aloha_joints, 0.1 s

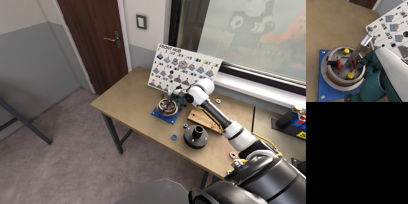R joints 3 47 108 49 -67 16, 464 -388 80, -1 17 -98, 100 1 -1, 43, tips 15 7 124, 14 86 126, 6 44 75, -10 40 66, -21 39 60. Torso joints 400. Base. Head -27 46. Camera 67 -42 653, 61 -31 -73, -45 -89 0
[0.050, 0.812, 1.886, 0.848, -1.167, 0.278, 0.44, 0.015, 0.007, 0.124, 0.014, 0.086, 0.126, 0.006, 0.044, 0.075, -0.010, 0.040, 0.066, -0.021, 0.039, 0.060, 0.400, 0.000, 0.000, 0.000, -0.472, 0.804]

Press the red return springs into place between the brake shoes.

[0.054, 0.839, 1.908, 0.865, -1.179, 0.303, 0.44, 0.015, 0.007, 0.125, 0.015, 0.086, 0.125, 0.006, 0.044, 0.075, -0.010, 0.040, 0.066, -0.021, 0.039, 0.060, 0.400, 0.000, 0.000, 0.000, -0.472, 0.804]
